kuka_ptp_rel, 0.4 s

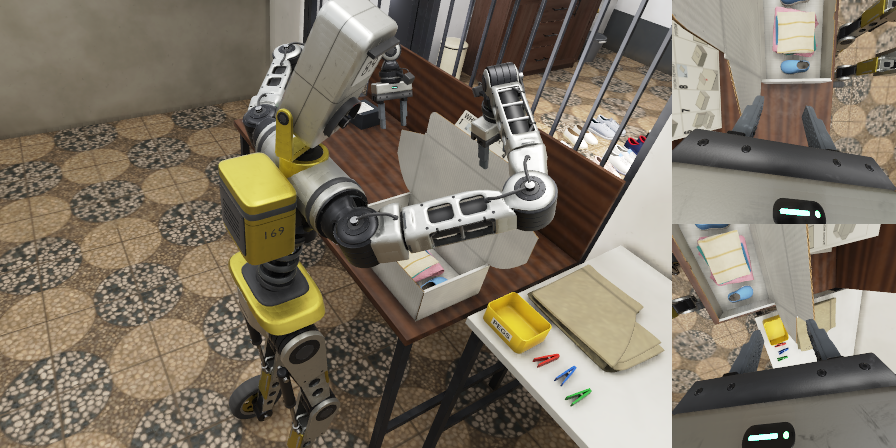R joints 116 33 -84 93 97 -100 -30, 480 -131 1252, 33 0 -94, 94 1 33, 60. L joints 106 55 -94 86 117 -89 -72, 480 254 1142, -1 -35 -93, -97 23 -8, 55. Torso joints 481. Base. Camera -370 -746 1824, 43 63 -64, 86 -50 8

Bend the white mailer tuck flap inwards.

R: PTP_REL {A1 -1.22, A2 -7.09, A3 -1.05, A4 -9.80, A5 -3.81, A6 2.27, A7 -3.28}
L: PTP_REL {A1 -5.26, A2 -5.11, A3 0.61, A4 -25.24, A5 7.62, A6 -2.57, A7 -9.05}
SET_torso({t1 1.4})
